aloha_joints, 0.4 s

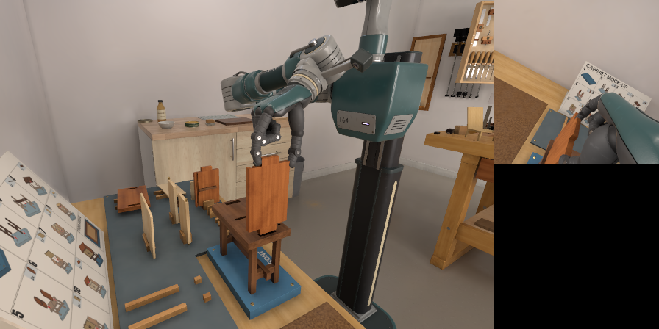R joints 86 5 -76 103 39 -98 92, 528 177 286, 19 18 -97, 98 -5 19, 37, tips 16 12 124, 15 82 125, 6 45 63, -10 43 56, -22 42 51. Torso joints 683. Base. Camera 788 511 418, -49 -81 -32, -86 52 2
[1.493, 0.093, -1.323, 1.790, 0.679, -1.708, 1.599, 0.38, 0.016, 0.012, 0.124, 0.015, 0.082, 0.125, 0.006, 0.045, 0.063, -0.010, 0.043, 0.056, -0.022, 0.042, 0.051, 0.683, 0.000, 0.000, 0.000]

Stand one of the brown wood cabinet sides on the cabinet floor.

[1.474, 0.098, -1.336, 1.796, 0.662, -1.693, 1.601, 0.22, 0.018, 0.039, 0.119, 0.018, 0.055, 0.120, 0.006, 0.045, 0.063, -0.011, 0.043, 0.055, -0.021, 0.042, 0.051, 0.683, 0.000, 0.000, 0.000]
